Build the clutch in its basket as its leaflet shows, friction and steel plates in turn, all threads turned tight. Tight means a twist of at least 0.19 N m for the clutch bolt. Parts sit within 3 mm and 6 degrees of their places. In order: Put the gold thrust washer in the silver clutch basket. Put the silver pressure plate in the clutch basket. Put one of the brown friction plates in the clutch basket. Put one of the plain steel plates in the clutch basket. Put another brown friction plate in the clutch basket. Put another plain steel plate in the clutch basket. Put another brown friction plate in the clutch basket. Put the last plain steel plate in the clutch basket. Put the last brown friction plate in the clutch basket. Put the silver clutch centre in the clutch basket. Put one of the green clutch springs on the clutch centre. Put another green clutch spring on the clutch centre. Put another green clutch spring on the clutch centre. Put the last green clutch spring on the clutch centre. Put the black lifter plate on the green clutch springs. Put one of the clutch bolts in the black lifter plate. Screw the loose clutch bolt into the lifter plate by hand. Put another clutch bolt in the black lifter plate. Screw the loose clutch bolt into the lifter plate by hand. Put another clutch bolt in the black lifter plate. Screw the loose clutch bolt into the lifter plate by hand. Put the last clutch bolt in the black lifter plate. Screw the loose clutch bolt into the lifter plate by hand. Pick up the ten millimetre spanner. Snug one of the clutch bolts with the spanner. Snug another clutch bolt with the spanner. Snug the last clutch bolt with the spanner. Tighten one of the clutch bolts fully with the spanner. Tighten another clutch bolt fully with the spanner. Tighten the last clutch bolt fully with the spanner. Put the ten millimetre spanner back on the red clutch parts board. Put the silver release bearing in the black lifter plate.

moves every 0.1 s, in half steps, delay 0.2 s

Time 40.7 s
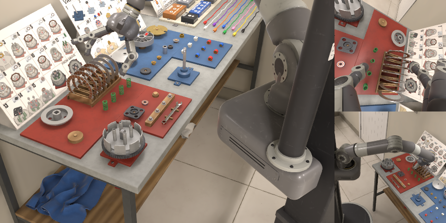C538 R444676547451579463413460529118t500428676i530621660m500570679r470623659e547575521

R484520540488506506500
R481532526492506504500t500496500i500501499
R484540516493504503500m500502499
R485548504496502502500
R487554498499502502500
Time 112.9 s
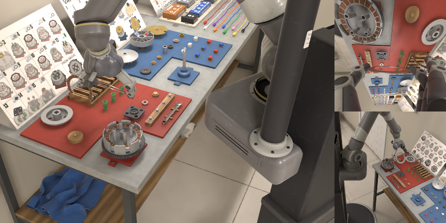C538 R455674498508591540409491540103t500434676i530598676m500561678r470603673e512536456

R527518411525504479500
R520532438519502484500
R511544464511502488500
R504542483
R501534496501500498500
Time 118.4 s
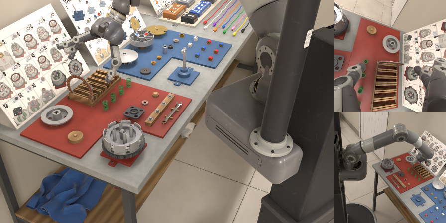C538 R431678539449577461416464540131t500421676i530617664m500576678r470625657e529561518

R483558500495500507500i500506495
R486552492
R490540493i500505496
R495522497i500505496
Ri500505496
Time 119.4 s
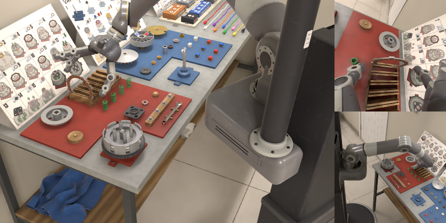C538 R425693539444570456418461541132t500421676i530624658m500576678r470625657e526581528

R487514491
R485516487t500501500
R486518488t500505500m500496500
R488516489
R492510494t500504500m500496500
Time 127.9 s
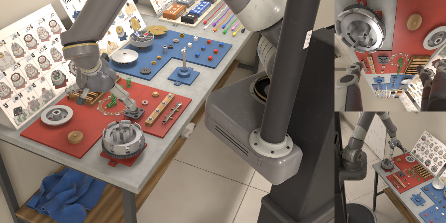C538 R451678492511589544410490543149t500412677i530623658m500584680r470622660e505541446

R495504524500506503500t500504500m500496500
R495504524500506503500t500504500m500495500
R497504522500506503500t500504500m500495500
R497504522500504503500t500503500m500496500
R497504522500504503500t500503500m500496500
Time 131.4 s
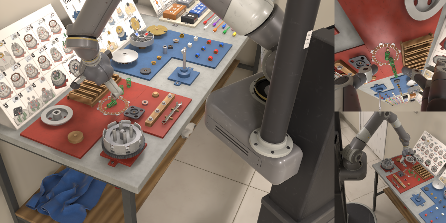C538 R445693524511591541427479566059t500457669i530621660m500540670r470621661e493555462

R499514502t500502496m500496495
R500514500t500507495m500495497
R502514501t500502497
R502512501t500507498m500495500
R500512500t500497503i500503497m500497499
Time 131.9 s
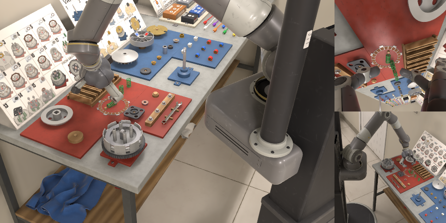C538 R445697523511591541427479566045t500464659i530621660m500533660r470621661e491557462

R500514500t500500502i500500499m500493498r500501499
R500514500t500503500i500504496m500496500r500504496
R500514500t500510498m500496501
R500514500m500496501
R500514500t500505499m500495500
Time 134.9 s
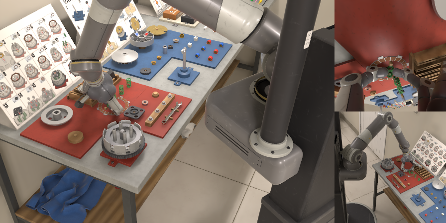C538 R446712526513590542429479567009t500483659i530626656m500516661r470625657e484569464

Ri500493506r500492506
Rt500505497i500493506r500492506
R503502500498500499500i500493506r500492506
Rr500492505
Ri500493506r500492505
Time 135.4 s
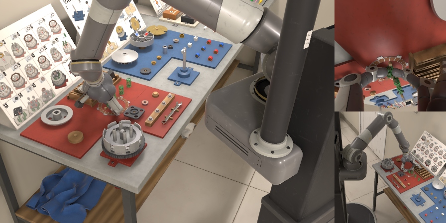C538 R446712526512590542429478567009t500482658i530624657m500515660r470615665e484569463

Ri500492506r500492505
Rr500492505
Rr500492505
R503496500r500493504
R503486500
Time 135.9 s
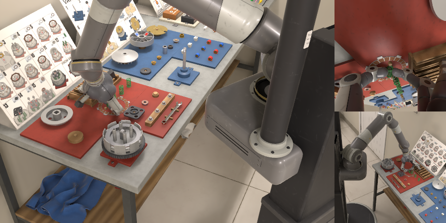C538 R446712526512590542429478567008t500482658i530622658m500515660r470603673e484569463

R501474498i500492506r500498501
R500462500i500492506r500499500
R501454496i500492505
R502450487i500492505r500499500
R506446467i500492505r500498501
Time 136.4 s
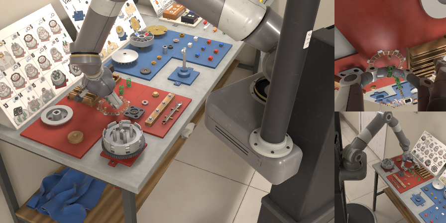C538 R446705526512590542429479567008t500482658i530613666m500515660r470597676e486565463

R513444440i500493504
R517440421i500493504
R516440416i500493504
R516446418494498498500
R516458426487494498500i500494503
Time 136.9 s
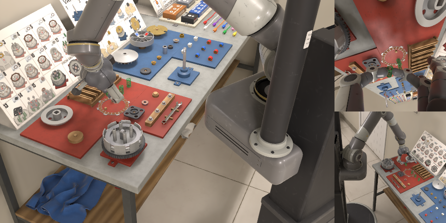C538 R449689511512590542429479567008t500482658i530602672m500515660r470595677e495552455

R515472434475490497500
R513486443465486497500
R511494449458482500500
R512498452454480502500
R512496452453478504500
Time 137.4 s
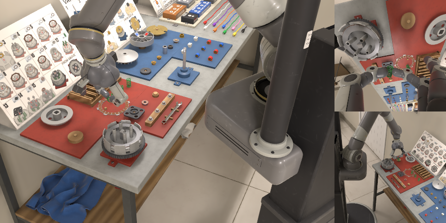C538 R453681492510597524422493562008t500482658i530595676m500515660r470595677e507540455

R512498452454478506500
R510500451454480509500
R510500451453480511500
R511500454455480512500
R511500454454480514500
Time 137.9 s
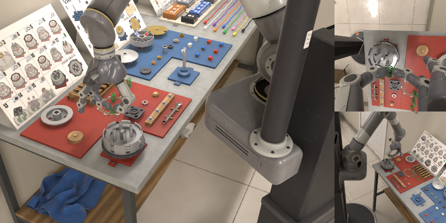C538 R457680477505599484410511543008t500482658i530595676m500515660r470595677e516537473

R510500451454480516500
R510502451456482518500
R512502452456484518500
R510502451456484520500
R510506455461486521500
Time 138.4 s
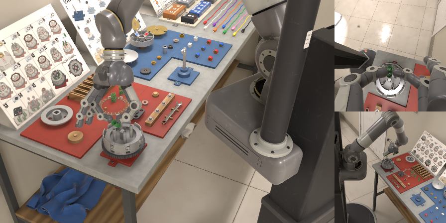C538 R460680463499585447403511519008t500482658i530595676m500515660r470595677e522543494

R508516464467490518500
R505528476476494513500
R502540487487498505500
R499542494493500503500
R501536498499500502500t500504498m500493497
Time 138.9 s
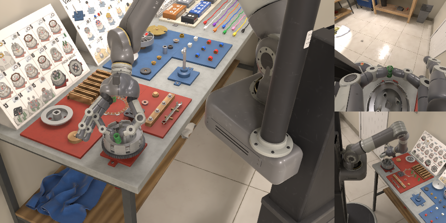C538 R462684452495565424400501507008t500482658i530595676m500515660r470595677e525559514

R502524501t500503498i500501500m500495498r500501499
R500510500t500502498i500504499m500496498r500504498
Ri500507497r500508496
Rt500502499i500508496r500509495
Ri500506496r500507496
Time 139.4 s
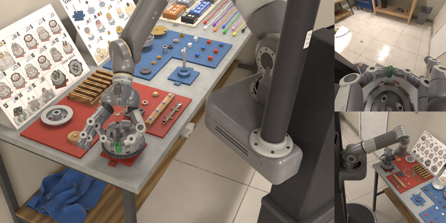C538 R462691452495564423400500507008t500482658i530598675m500514660r470597675e522567518

R500492500
R500480500i500503498r500503498
R502464501
R502448501502498501500
R497446508507492505500
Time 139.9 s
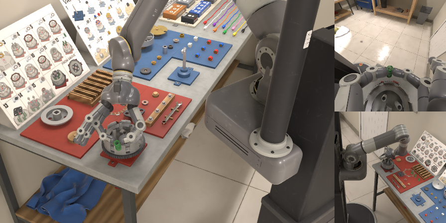C538 R462688452495564424400500507009t500482658i530605671m500514660r470605671e523565517

R491458516514484512500
R485474524520474517500m500495498
R482488532528466520500t500503499i500498501r500498502
R482496536532460520500t500504498i500496502r500496502
R482498536532456520500i500494503m500494497r500494504
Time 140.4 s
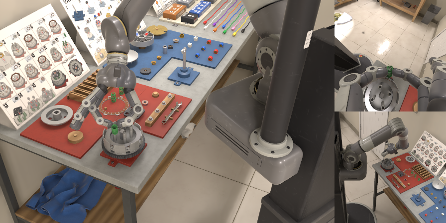C538 R460677457499573432401489491008t500482658i530606670m500514660r470606670e527553510

R482500536532454518500i500493504m500493496r500493503
R481500538531452515500t500505497i500494503m500492496r500494503
R480500535531450512500i500495503r500495502
R480498535530450509500i500496502r500497502
R482500536528450505500r500497501
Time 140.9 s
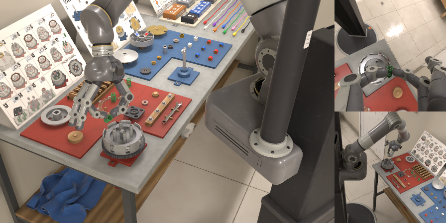C538 R455677468508590458418482445008t500482658i530598674m500514661r470598675e522547500

R482500536528448502500
R481502538527446500500
R481502538525446496500
R482502536525448493500
R482502536524448490500
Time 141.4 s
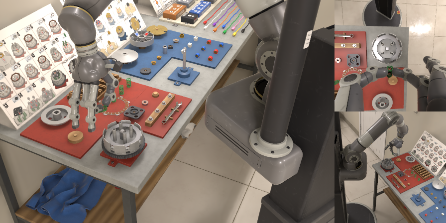C538 R450677478518598489456497410008t500482658i530595676m500514661r470594676e514547491

R481502533522448486500
R481502533523448482500
R483504537521448478500
R482504536519450477500
R482506536519450474500
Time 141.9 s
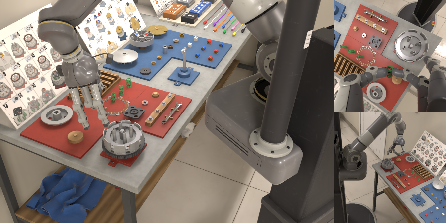C538 R444677489528594520506519402008t500482658i530595676m500514661r470594676e504551483

R482504536518452471500
R485504536516454467500
R483506537515456464500
R483506537515458462500
R483506537515458459500
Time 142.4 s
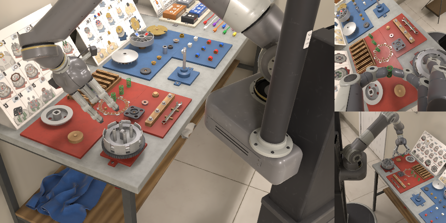C538 R439678500535580548555524420008t500482658i530595676m500514661r470594676e493560474

R485508536515462459500
R486512534513468460500
R488518528510474465500
R491528520508480471500
R494536515507486480500
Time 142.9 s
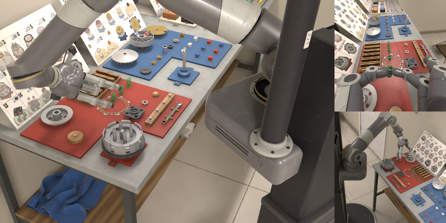C538 R434679510541558570585505447008t500482658i530595676m500514661r470594676e482573464

R497542510505492486500
R497546508503494492500m500493496
R498550503502496497500t500503498i500501500m500495497r500502500
R502550501t500502499i500505498m500496498r500506498
R502552501i500508496r500508496
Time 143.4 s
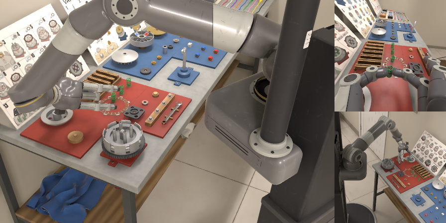C538 R432690514542549577589493456008t500482658i530595676m500514661r470595676e476587460

R502548501i500508496r500508496e492540511
R500538500i500507496e494532508
R500524500r500504498
R500510500
hold
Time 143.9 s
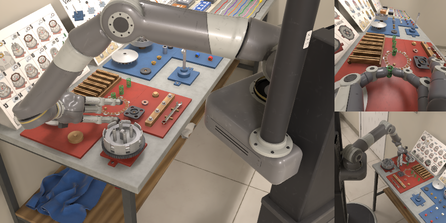C538 R433703514542548577589493456008t500482658i530605671m500514661r470605671e473598460

Ri500501499r500502499
hold
R501500498501500498500
R501502498504500498500
R498508499508500499500
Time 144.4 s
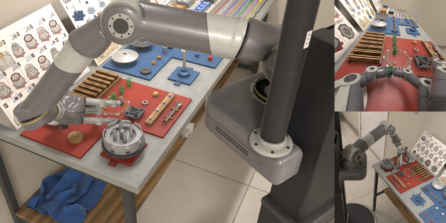C538 R433704514541548577590493456008t500482658i530606670m500514661r470607670e473599460

R498510499512500496500
R500512500512498496500
R500510500508498499500
R500508500506500499500
R500506500
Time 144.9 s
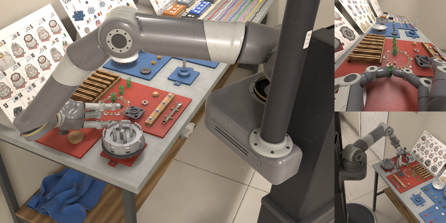C538 R433706514542541581590495456008t500482658i530607670m500514661r470607670e472606456

Rt500501499m500498499
Rt500500501m500499500
Rt500498500m500502500
Rt500497500m500503500
Rt500494500i500503498m500507500r500503498
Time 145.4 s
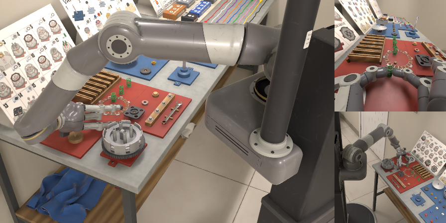C538 R433707514542539582590495456008t500482658i530607670m500514661r470607670e471608455

Ri500510493m500507500r500510493
Rt500497500i500512492m500505500r500513491
Ri500511493r500512491
Ri500508494r500508493
Ri500505495r500504496
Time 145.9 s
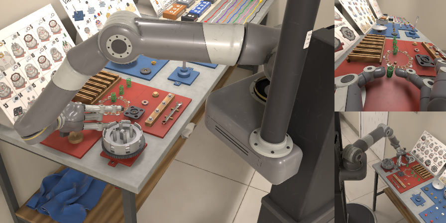C538 R432707514542539582590495456021t500477658i530617663m500522661r470618663e471608455

Ri500503497r500505496
Ri500503497r500505496
Ri500503497r500505496
Ri500503497r500501499
Ri500503497
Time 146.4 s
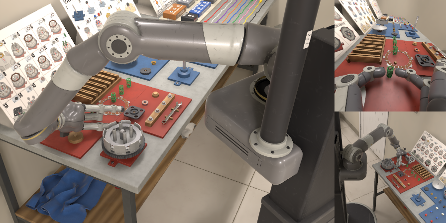C538 R432707514542539582590495456022t500476658i530620661m500522661r470624657e471608455

R500494500i500503497
R500482497i500503497
R499464494
R497448493499500502500
R499446494497502508500
R504456498496506517500i500506495
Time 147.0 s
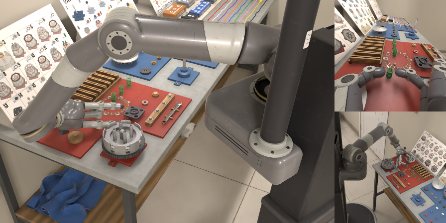C538 R432703513542539582590496456022t500476658i530616665m500522661r470624657e472604455

R508472503493512527500m500499499
R509484504489516536500e525436552
R513490506487520540500t500501500i500509492m500499500
R514492508484522540500m500499500
R514492505484522540500t500501499i500505495m500498499
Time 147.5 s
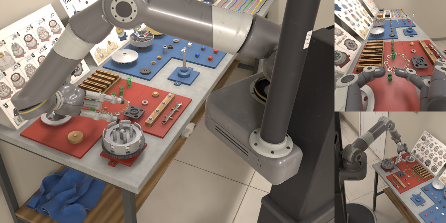C538 R433693513539552576585511449021t500476658i530618663m500521660r470624657e476587461

R514492505483524537500t500503498i500499500m500495498r500497503
R513492506482526536500t500501499i500501498m500498499r500499500
R513494509480528535500t500502499i500502498m500497499r500498502
R514494508481528533500t500500501i500506494m500500501r500502498
R514492508480530532500t500501500i500505496m500497500r500499501
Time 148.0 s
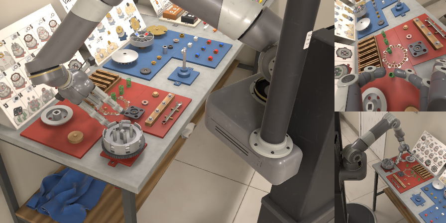C538 R437692514530575559564530429016t500478657i530618663m500518659r470623659e487571477

R514492508478530531500t500500501i500506494m500501502r500501499
R514494508478532528500i500504497m500502501r500503497
R514496508477534525500t500501501i500505496m500501501e555478557
R514496508477534525500t500501500e559482559
R515496510475534524500t500502500i500502498r500504496e559486554
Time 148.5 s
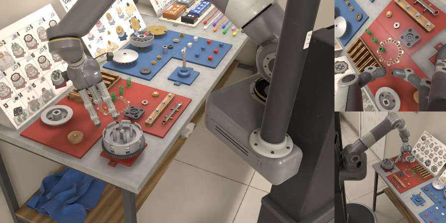C538 R440690515518592536530529409015t500479658i530621661m500518660r470621660e500560491

R516496509474534523500i500502498
R514498508474532519500t500501500
R513504506477530515500i500503497
R512516504482522512500r500503497
R512532501488512506500
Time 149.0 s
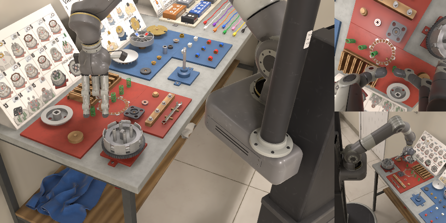C538 R443689517505599510493511401014t500480658i530622659m500518660r470622660e515557505

R511544498493506503500
R511550495
R510544497r500503497
R508536496
R504522498
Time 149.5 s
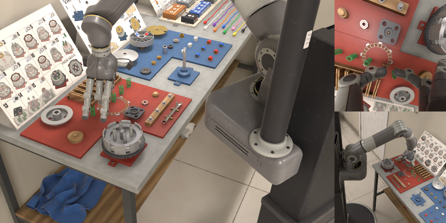C538 R446698517500600500481500402014t500480658i530622659m500518660r470621660e518562512

R501510498r500503497
hold
hold
Rr500503497
R500504500
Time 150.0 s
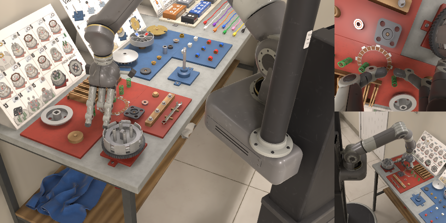C538 R447704516500600500481500402014t500480658i530622659m500518660r470619662e516564512

R500512500r500503497
R502520501r500503497
R502526501
R500528500
R500526500i500502498
R503526500i500502498r500506495
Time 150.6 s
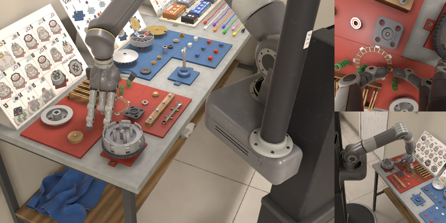C538 R447708516500600500481500402014t500480658i530622659m500518660r470616664e515567513

R501524498
R501520496t500505500i500497503m500495500r500509492
hold
Rt500505500m500495500
Rt500504500m500495500
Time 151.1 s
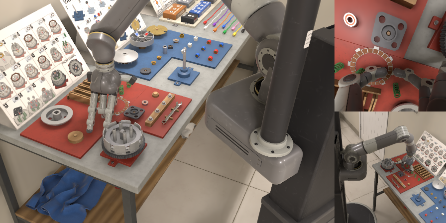C538 R447712517500600496481496402012t500481658i530630652m500517660r470618663e515572516

Rt500504500m500495500
Rt500504500m500495500
Rt500504500m500496500
Rt500501499m500498499r500504496
Rt500502498i500493507m500496497r500502498
